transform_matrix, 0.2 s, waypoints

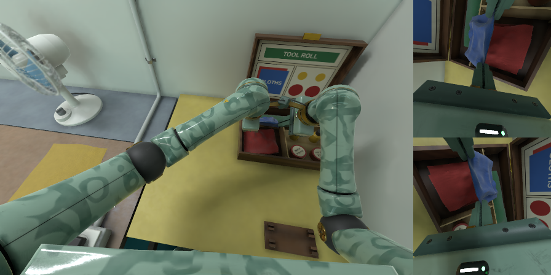R 542 -245 890, 48 16 -86, 88 -10 47, 2. L 551 -141 884, 42 -25 -87, -89 9 -46, 2. Base. Head 3 54. Camera 153 4 1329, 58 3 -81, 5 -100 0
right matrix: 0.009 0.879 0.476 0.542 0.982 -0.096 0.160 -0.245 0.187 0.467 -0.864 0.890; gripper: 0.002
left matrix: -0.189 -0.886 0.424 0.551 -0.964 0.086 -0.250 -0.141 0.185 -0.456 -0.871 0.884; gripper: 0.002
base: 0.000 0.000 0.000
head: 0.051 0.949

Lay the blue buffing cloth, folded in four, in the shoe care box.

right matrix: 0.012 0.900 0.436 0.528 0.983 -0.091 0.160 -0.243 0.183 0.427 -0.886 0.878; gripper: 0.000
left matrix: -0.182 -0.904 0.388 0.537 -0.966 0.090 -0.244 -0.140 0.186 -0.419 -0.889 0.873; gripper: 0.000
head: 0.053 0.949
